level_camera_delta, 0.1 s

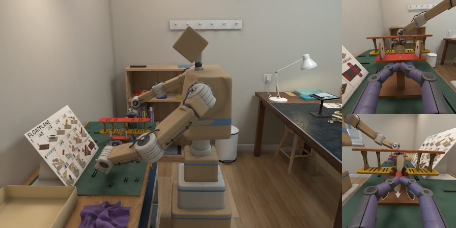R -275 563 1552, -4 0 -100, -100 1 4, 0, tips 0 -5 145, 0 7 147. L -286 558 1233, 3 0 100, 100 0 -3, 0, tips 0 8 145, 0 -2 146. Base. Camera 667, 0 31 95, 100 1 0

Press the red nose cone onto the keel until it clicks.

R500500503500499500500t500504499i500490497 L501501496500500500501t500495498i500509497
